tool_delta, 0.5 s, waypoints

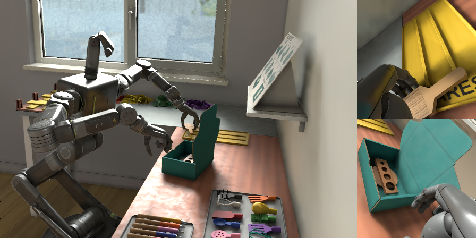R -56 594 1420, 16 98 7, 92 -17 36, 50, tips 15 14 124, 24 79 125, 6 79 125, -10 40 66, -22 39 60. L 96 708 2075, 3 100 0, -100 3 -3, 48, tips 16 -15 124, 21 -78 125, 4 -78 125, -12 -77 122, -28 -74 109. Base. Camera 731, 1 30 95, 100 -4 0

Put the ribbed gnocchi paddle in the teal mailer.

R500500500500500498499t500500500i500501500m501500500r500500501l500500500 L500499465499501499485t501471493i500517497m500510498r501503499l500502500 B500499500
